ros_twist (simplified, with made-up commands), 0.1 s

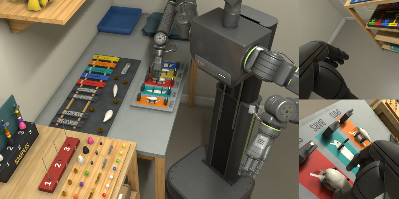R 102 -358 870, 1 -4 -100, 79 61 -2, 23, tips 13 15 104, 13 64 106, 5 37 62, -8 34 55, -18 33 50. L 380 390 1110, 0 0 -100, -99 -17 0, 81, tips 13 10 103, 18 -89 104, 3 -90 105, -11 -90 102, -24 -88 86. Base. Camera 1018 686 1963, -47 -58 -67, -76 65 -2

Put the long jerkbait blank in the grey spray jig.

right_twist: {linear: {x: 0.000, y: 0.000, z: 0.000}, angular: {x: 0.00, y: 0.00, z: 0.00}}
right_gripper: {position: 0.022}
right_thumb: {thumb_x: 0.000, thumb_y: 0.000, thumb_z: 0.000}
right_index: {index_x: 0.000, index_y: 0.000, index_z: 0.000}
right_middle: {middle_x: 0.000, middle_y: 0.000, middle_z: 0.000}
right_ring: {ring_x: 0.000, ring_y: 0.000, ring_z: 0.000}
right_little: {little_x: 0.000, little_y: 0.000, little_z: 0.000}
left_twist: {linear: {x: 0.000, y: 0.000, z: 0.000}, angular: {x: 0.00, y: 0.00, z: 0.00}}
left_gripper: {position: 0.081}
left_thumb: {thumb_x: 0.000, thumb_y: 0.000, thumb_z: 0.000}
left_index: {index_x: 0.000, index_y: 0.000, index_z: 0.000}
left_middle: {middle_x: 0.000, middle_y: 0.000, middle_z: 0.000}
left_ring: {ring_x: 0.000, ring_y: 0.000, ring_z: 0.000}
left_little: {little_x: 0.000, little_y: 0.000, little_z: 0.000}
cmd_vel: {linear: {x: 0.000, y: 0.000}, angular: {z: 0.00}}
